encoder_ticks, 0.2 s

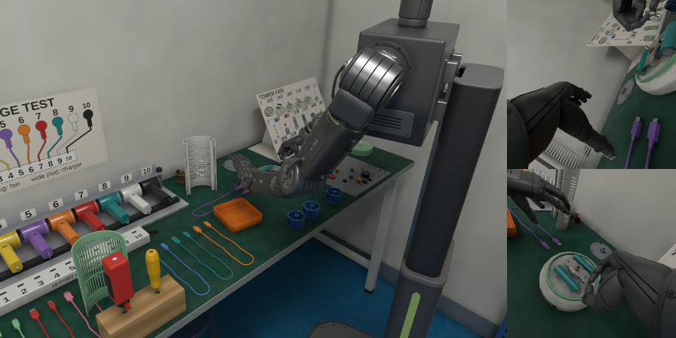R joints -3 41 -19 91 47 -35 12, 455 -277 878, 0 28 -96, 100 7 3, 0, tips 15 30 91, 16 46 92, 6 37 56, -8 35 50, -18 34 45. L joints 22 -4 -41 45 -8 14 -1, 565 -94 886, 65 -27 -71, -40 68 -62, 81, tips 13 10 103, 18 -89 104, 3 -90 105, -11 -90 102, -24 -88 86. Torso joints 915. Base. Camera -105 964 1582, 43 -76 -48, -86 -51 2
2016,2511,1828,3089,2583,1648,2180,0,15,30,91,16,46,92,6,37,56,-8,35,50,-18,34,45,2303,1998,1583,2565,1959,2202,2036,81,13,10,103,18,-89,104,3,-90,105,-11,-90,102,-24,-88,86,915,0,0,2048

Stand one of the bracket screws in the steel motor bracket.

2080,2517,1793,2987,2856,1687,2026,0,15,34,89,16,42,90,6,37,56,-8,35,50,-18,34,45,2303,1999,1583,2566,1959,2202,2036,81,13,10,103,18,-89,104,3,-90,105,-11,-90,102,-24,-88,86,915,0,0,2048
